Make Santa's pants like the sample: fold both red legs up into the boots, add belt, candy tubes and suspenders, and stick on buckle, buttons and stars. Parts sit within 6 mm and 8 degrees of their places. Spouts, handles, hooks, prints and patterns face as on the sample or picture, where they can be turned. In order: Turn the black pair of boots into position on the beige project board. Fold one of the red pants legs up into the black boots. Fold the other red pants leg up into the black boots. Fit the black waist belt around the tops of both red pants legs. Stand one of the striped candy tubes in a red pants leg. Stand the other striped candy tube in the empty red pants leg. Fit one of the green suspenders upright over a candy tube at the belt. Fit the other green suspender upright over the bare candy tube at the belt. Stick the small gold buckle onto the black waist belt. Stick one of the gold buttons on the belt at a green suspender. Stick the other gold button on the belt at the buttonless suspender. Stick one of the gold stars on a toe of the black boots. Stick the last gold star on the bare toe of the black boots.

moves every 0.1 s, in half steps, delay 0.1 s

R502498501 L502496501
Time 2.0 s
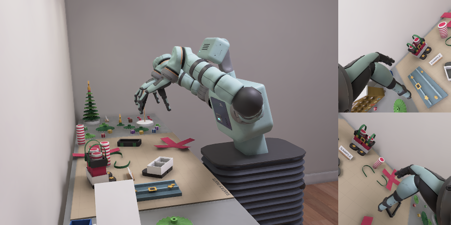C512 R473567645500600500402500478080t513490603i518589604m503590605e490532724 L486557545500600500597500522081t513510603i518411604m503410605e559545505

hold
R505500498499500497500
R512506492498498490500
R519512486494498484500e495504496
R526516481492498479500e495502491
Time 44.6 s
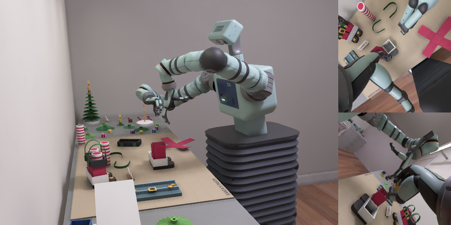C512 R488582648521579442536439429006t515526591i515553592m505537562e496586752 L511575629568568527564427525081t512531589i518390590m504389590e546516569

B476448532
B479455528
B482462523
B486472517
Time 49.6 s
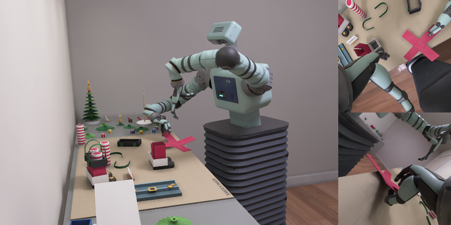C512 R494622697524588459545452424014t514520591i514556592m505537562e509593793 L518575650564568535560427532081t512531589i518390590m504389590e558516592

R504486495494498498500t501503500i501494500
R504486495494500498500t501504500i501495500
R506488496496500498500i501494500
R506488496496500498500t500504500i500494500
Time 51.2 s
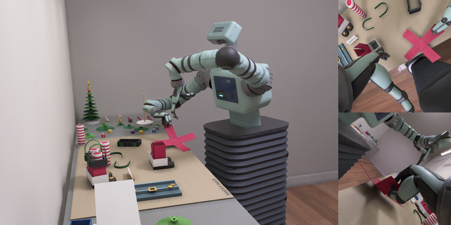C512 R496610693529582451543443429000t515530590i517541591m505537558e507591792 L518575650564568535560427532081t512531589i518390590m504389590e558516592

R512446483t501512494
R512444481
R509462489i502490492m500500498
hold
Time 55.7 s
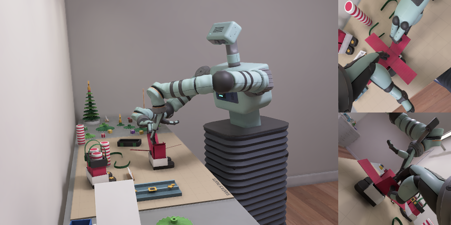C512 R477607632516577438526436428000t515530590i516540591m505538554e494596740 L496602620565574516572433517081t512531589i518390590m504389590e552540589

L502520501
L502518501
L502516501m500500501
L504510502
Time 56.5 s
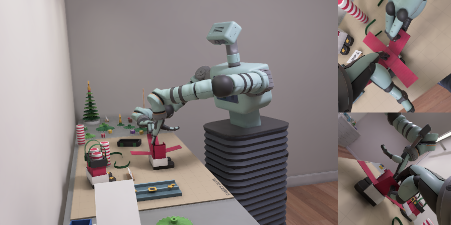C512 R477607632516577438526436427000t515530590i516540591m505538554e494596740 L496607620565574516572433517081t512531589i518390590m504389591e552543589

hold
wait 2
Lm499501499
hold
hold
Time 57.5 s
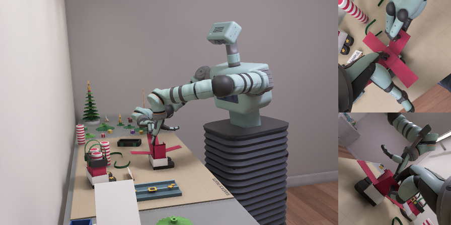C512 R477607632516577438526436427000t515530591i516540591m505538554e494596740 L496607620565574516572433517081t512531589i518390590m503389591e552543589

hold
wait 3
R503498503500502500500e497496501 L502498501
R503502503e498498504 L504500502
R502500501500502500500 L504502502
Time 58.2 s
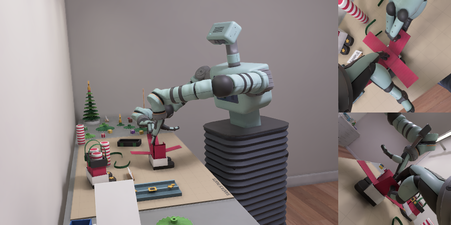C512 R477608632516577438525436427000t515530591i516540591m505538554e493596741 L496608620565574516572433517081t512531589i518390590m504390591e552543589

L502504501
Lm500500501
R502498501
Lm499498501
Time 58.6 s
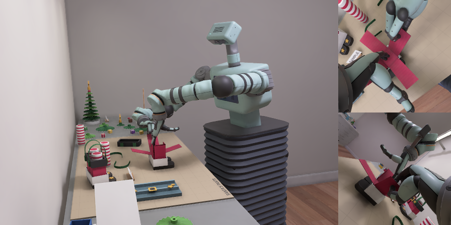C512 R477608632515577438525436427000t515530591i516540591m505538554e493596741 L496608620565575516573434517081t512531589i518390590m504390591e552544589

hold
Lm499498500
L504500500m500498499
Rt501509495i501492494m500500499
Rt500503498i500497498m500500499
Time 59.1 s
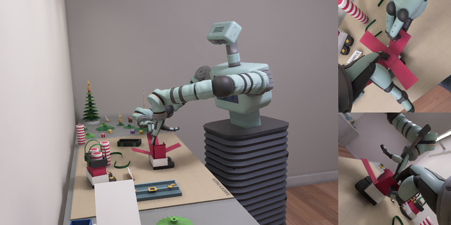C512 R477608632515577438525436427000t515530590i516540591m505538553e493596741 L496608620564575515573434517081t512531589i518390590m504390592e552543589

Rt500499500i500501500m500500501 Lm499498499
Rt500498500m500500501 Lm499498498
Rt500498500i500502501
Rt500497500i500502501
Rt500494500i499507501m500500501 Lm499497499
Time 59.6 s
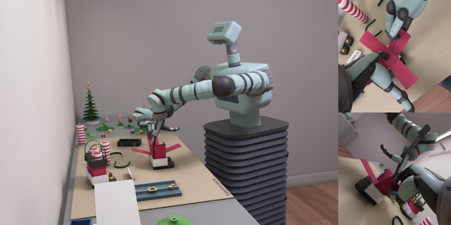C512 R477608632515577438525436427000t515528591i516542592m505538554e493596741 L496608620565575516573434517081t512531589i518390590m503390590e552544589

Rt499494500i498511500m500499504
Rm500499506
Rm500499506 Lm500498499
R503494503
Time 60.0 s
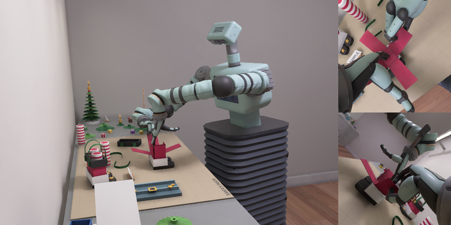C512 R477608632515577438525436427010t514522591i515552592m505537558e493596741 L496608620565575515573434517081t512531589i518390590m503389590e552544589

R498474519m500500503
R493454536
R491446542 L504502502
R492450540t500501500 L502506501m500498500
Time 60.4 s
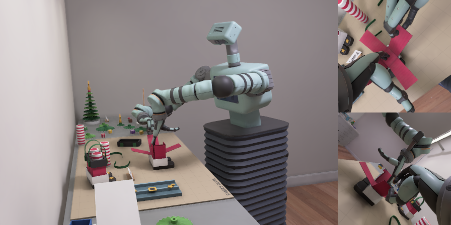C512 R475600639515577438525436427011t514522591i515553592m505537562e491593747 L496608620564575516573434517081t512531589i518390590m503389590e552544589

R496468524t500502500 L502508501
Rt500504500 L504508502502500496500m500497500
R500496500 L503512499501500492500
L503514499503500488500
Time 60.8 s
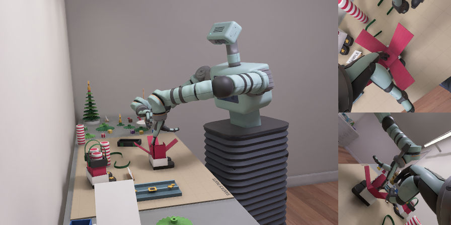C512 R475596642515577438525436427008t514524591i515553592m505537562e490591750 L496609620565575516573434517081t512531589i518390590m503390591e551545590

L502516501504500486500
L506522502504500486500m500495499
L504518502502500490500
L504514502
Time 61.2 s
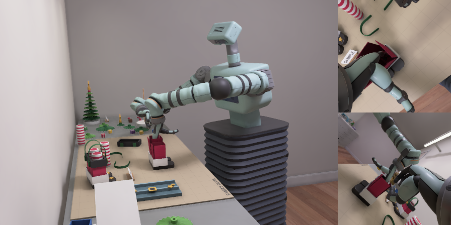C512 R474597642515577438525436427007t514526591i515553592m505537562e490591750 L496613620570570517568428517081t512531589i518390589m503388591e549547592

L504512502502500496500
L504510502m500500499
Lm501500500
L504508500
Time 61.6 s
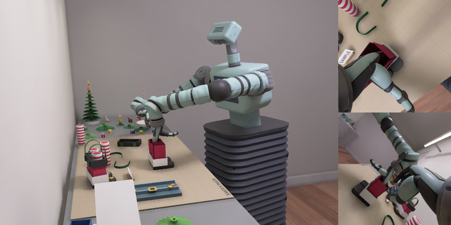C512 R475596642515577438525436427007t514526591i515553592m505537562e490591750 L496615620570570517568428517081t512531589i518390589m503387590e549548592

Lm501501501
hold
Lm501501501
hold
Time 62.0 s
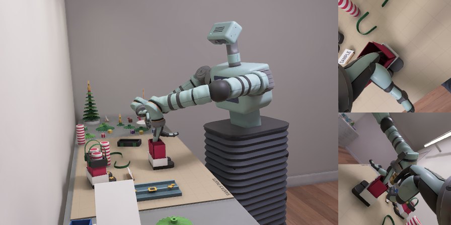C512 R475596642515577438525436427007t514526591i515553592m505537562e490591750 L496615620569570517568429517081t512531589i518390589m504390591e549548592

hold
Lm500497499
L504502500m500496499
L504484500
L504458500m500495499
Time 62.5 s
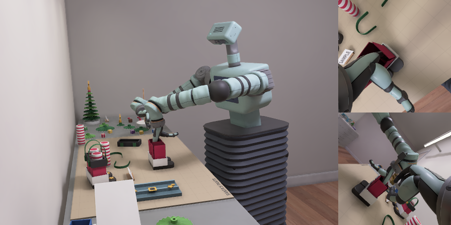C512 R474597642515577438525436427007t514526591i515553592m505537562e490591750 L496614620570569517567428516081t512531589i518390589m504389591e549548592

L502432501m500499499
L504416502m500501500
L504410502
L502412501
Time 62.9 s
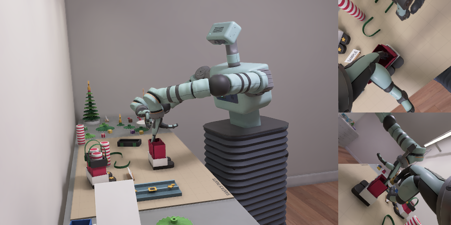C512 R475596642515577438525436427007t514526591i515553592m505537562e490591750 L496598620571569517567427516081t512531589i518390589m504388590e550538592

L502438501
L502474501
hold
hold
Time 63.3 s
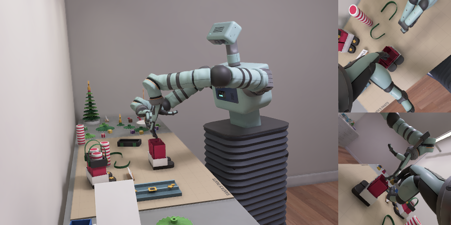C512 R474596642515577438525436427007t514526591i515553592m505537562e490591750 L496590620571568517566427516081t512531589i518390589m504389591e550534592

hold
hold
Rt501499502i500501503m500500502
Rt501492509i499510510m499499512
Rt500478514i500523513m498513531
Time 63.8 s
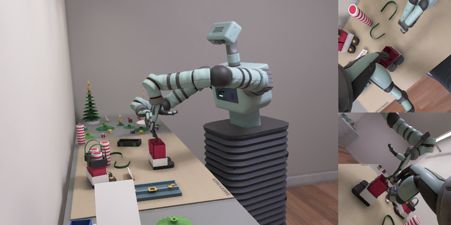C512 R474596642515577438525436427013t515522596i514559599m505535569e490591750 L496590620571568517566427516081t512531589i518390589m504389591e550534592

Rt501471511i503531509m498540540
Rt498472504i503522503m499551530
Ri504513499m500537513
Rm500521501
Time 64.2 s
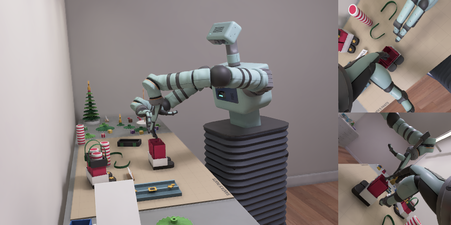C512 R474596642515577438525436427077t514493604i517586605m503580606e490591750 L496590620571568517566427516081t512531589i518390589m504389591e550534592

Rt499496499i501503499m500509499
Rm500506500
hold
hold
hold
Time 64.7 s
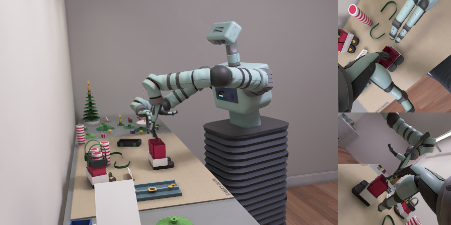C512 R474596642515577438525436427080t513489603i518589604m503590605e490591750 L496590620571568517566427516081t512531589i518390589m504389591e550534592

hold
R482508531513508501500t500503501i500497501m500496500
R462518562525516502500
R455522574530518502500m500497500
R456522572530516500500
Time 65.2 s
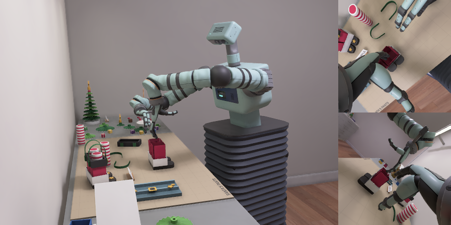C512 R468601653509585449518448416080t513492604i518586605m503586605e487586759 L496590620571568517566427516081t512531589i518390589m504389591e550534592

R455522570530518500500
R455522570532518501500
R455522570532518503500
R455522570532518503500
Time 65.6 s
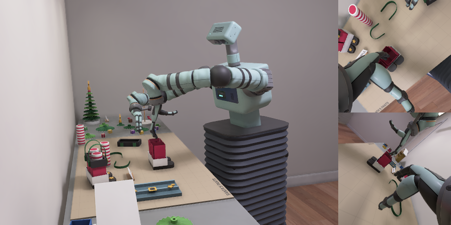C512 R456607671503596472504472404080t513492604i518586605m503586605e485577769 L496590620571568517566427516081t512531589i518390589m504389591e550534592

R454522572532518501500
R455522570530518500500
R454522567530516502500
R457522564530516502500
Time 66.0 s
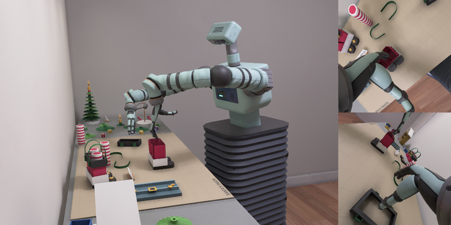C512 R445613687500600494491494401080t513492604i518586605m503586605e485570774 L496590620571568517566427516081t512531589i518390589m504389591e550534592

R476512540519510502500
R493500512
hold
hold
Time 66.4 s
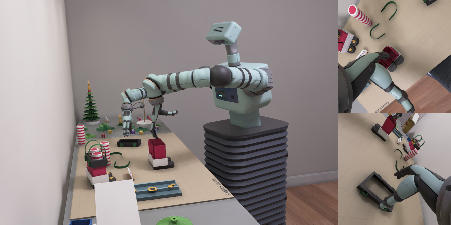C512 R443614691500600500488500401080t513492604i518586605m503586605e484569775 L496590620571568517566427516081t512531589i518390589m504389591e550534592

hold
hold
R504524500
R506548501
R504546500
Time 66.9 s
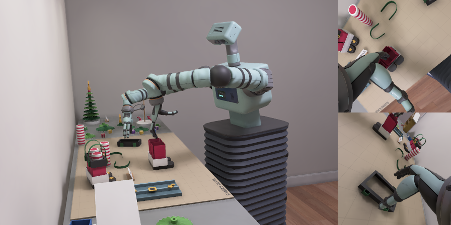C512 R443620691500600500488500401080t513492604i518586605m503586605e485571774 L496590620571568517566427516081t512531589i518390589m504389591e550534592

R503534499
R503528499e500510489
R504524500e499508491
R502512501e499508491
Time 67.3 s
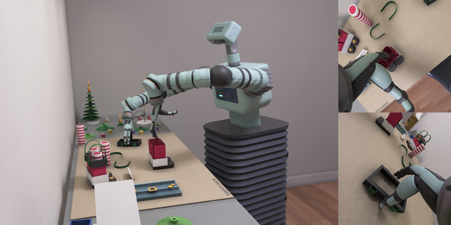C512 R443627691500600500489500401080t513492604i518586605m503586605e486574773 L496590620571568517566427516081t512531589i518390589m504389591e550534592

R502504501e499506493
Re499504493
hold
Rt500504501i500498500m500498500
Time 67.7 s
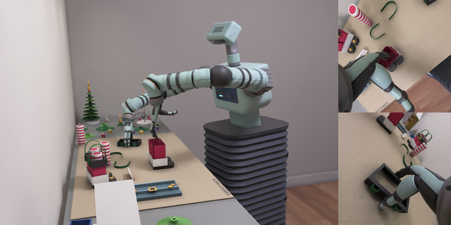C512 R443628691500600500488500401080t513493604i518585605m503586605e486575773 L496590620571568517566427516081t512531589i518390589m504389591e550534592

Rt500507501i500495500m500495500
Rt500506500
Rt500504500i500496500m500495500
Rt500503500i500496500m500495500
Rt500504500i500495500m500495500
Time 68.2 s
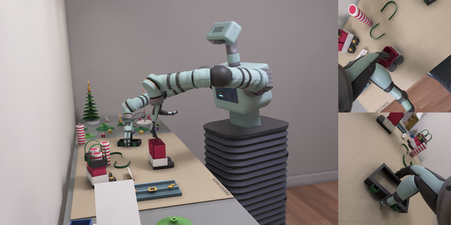C512 R443628691500600500488500401069t513499605i518580605m503581605e486575773 L496590620571568517566427516081t512531589i518390589m504389591e550534592

Rt500504500i500496500m500495500
Rt500503500i500496500m500495500
Rt500504500i500495500m500495500
Rm500495500
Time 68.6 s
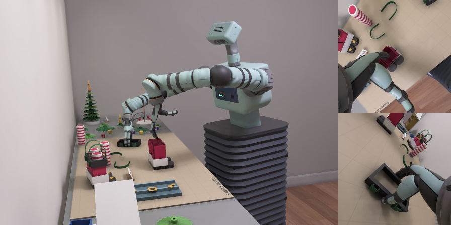C512 R443628691500600500488500401058t513503605i518574605m504574605e486575773 L496590620571568517566427516081t512531589i518390589m504389591e550534592

Rt500499500i501500500m500500499
Rt500505500i500498500m500499500
Rt500511500i500494500m500498500
Rt500515500i499492500m500496500
Ri500492500m500495500
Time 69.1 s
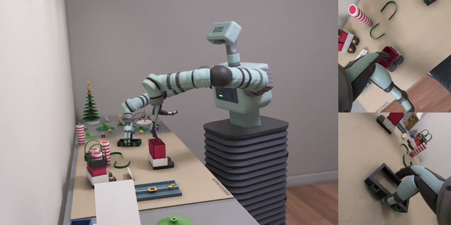C512 R443628691500600500488500401055t513505605i518573605m504574605e486575773 L496590620571568517566427516081t512531589i518390589m504389591e550534592

Rt501514499i500490499m500493499
R503494499
R503480499
R502464501i499491500m500495499
R504444502
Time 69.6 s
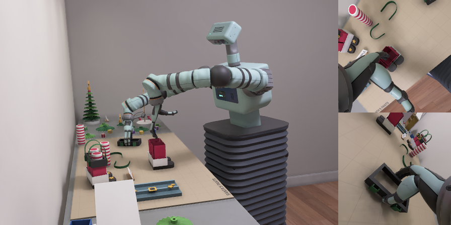C512 R443625691500600500488500401055t513504604i518572605m504572605e485573774 L496590620571568517566427516081t512531589i518390589m504389591e550534592

R504432500
R503452499
R503480499
hold
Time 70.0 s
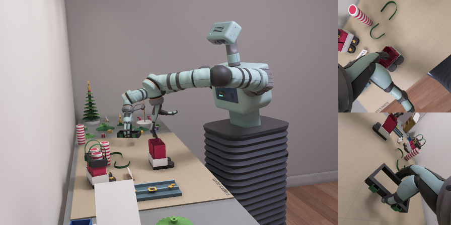C512 R443616691500600500488500401055t513505604i517572605m503572605e484568775 L496590620571568517566427516081t512531589i518390589m504389591e550534592

hold
hold
hold
L503458499
L503426499
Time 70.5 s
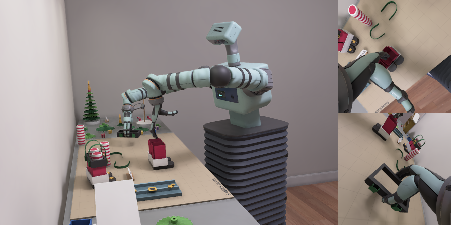C512 R443616691500600500488500401055t513505604i517572605m503572605e484568775 L496589620571568517566427516081t512531589i518390589m504389591e551532592

L504444500
hold
L503496499
hold
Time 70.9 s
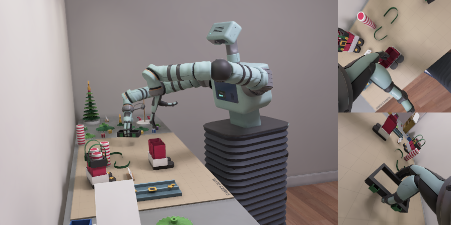C512 R443616691500600500488500401055t513505604i517572605m503572605e484568775 L496580620571568517566427516081t512531589i518390589m504389591e551528593

hold
hold
hold
L504496500
hold
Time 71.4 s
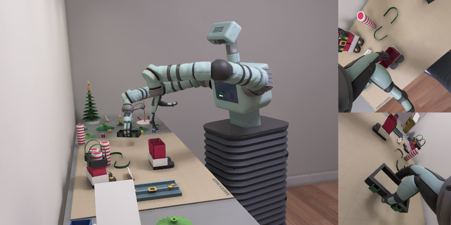C512 R443616691500600500488500401055t513505604i517572605m503572605e484568775 L496580620571568517566427516081t512531589i518390589m504389591e551528593

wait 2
B497506500
B492517500
B487529500
R512490492502500501500 B483539501
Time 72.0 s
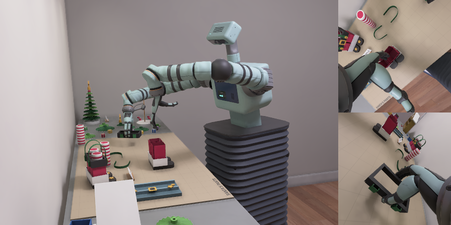C512 R446617688500600499488499401055t513505604i517572605m503572605e490568770 L499580618572568517566427516081t512531589i518390589m504389591e558528588

B479547501
B477553501
B475557501
L501498503 B475557501
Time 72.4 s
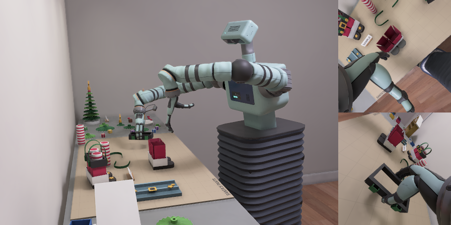C512 R468616670500600500489500401055t513505604i517572605m503572605e509568754 L521580600571568517566427516081t512531589i518390589m504389591e577528572

R502496501 B476554501
B478549501
Rt499514500i500491500m500495500 B481542501
B485533501
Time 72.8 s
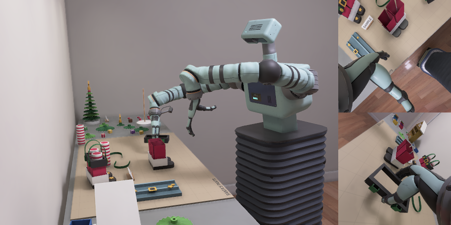C512 R487615654500600500489500401055t513505605i517572605m503572605e527568739 L541580584571568518566427516081t512531589i518390589m504389591e595528558

B490522501
B496510500
hold
hold
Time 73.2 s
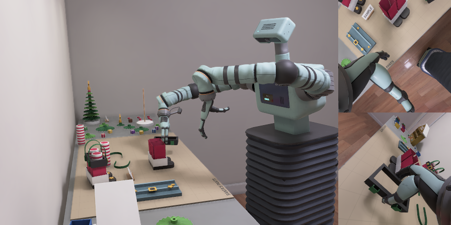C512 R492615650500600500489500401055t512505605i517572605m503573605e533568735 L546580580571568518566427516081t512531589i518390589m504389591e600528554

Rt502514499
hold
hold
hold
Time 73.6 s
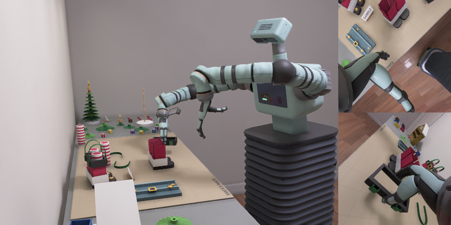C512 R492616651500600500489500401055t513505605i517572605m503573605e532568735 L545580581571568518566427516081t512531589i518390589m504389591e601528554

hold
hold
R504458500498512499500
R510424498497524501500
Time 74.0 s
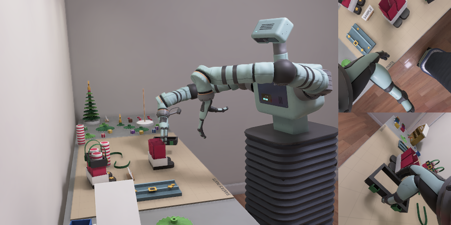C512 R492615651501600500488500401055t513505605i517572605m503573605e532566736 L545580581571568518566427516081t512531589i518390589m504389591e600528554

R523440492497530501500
R534472486496534500500
R538488484494536499500
R537494481494536499500
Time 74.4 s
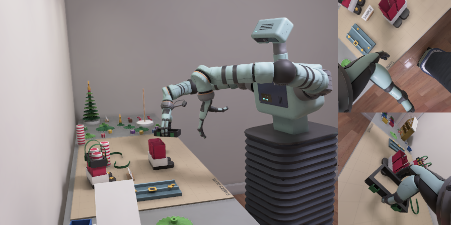C512 R497605648499600496461496408055t513505605i517572605m503573605e533561740 L545580581571568518566427516081t512531589i518390589m504389591e601528554

R534496477496534500500
R529492473496534500500
R517488466494536499500
R501486457496538500500
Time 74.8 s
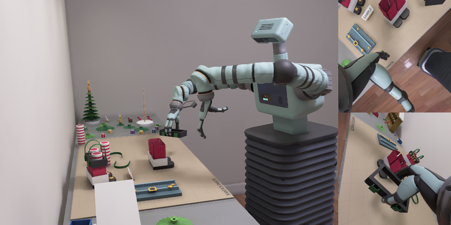C512 R502604642497600493438493422055t513505605i517572605m503573605e532562737 L545580581571568518566427516081t512531589i518390589m504389591e600528554

R487482444496536500500
R473476436495536502500
R461474429495536502500
R453470423495536502500
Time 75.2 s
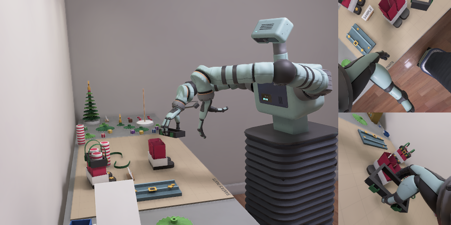C512 R496600629495599491419490442055t513505604i517572605m503573605e527564721 L545580581571568518566427516081t512531589i518390589m504389591e600528554

R449470421495536502500
R452470425495536502500
R467478445495536502500
R481486468495534502500
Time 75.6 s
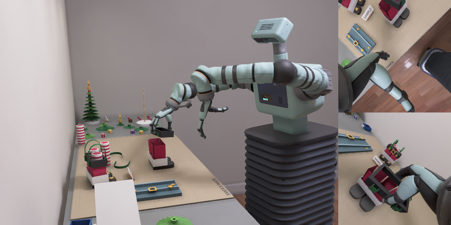C512 R486594613492599489407488466055t513505604i517572605m503573605e526562700 L545580580571568518566427516081t512531589i518390589m504389591e601528554

R492490488496522500500
R499494497
hold
R501498503499500502500
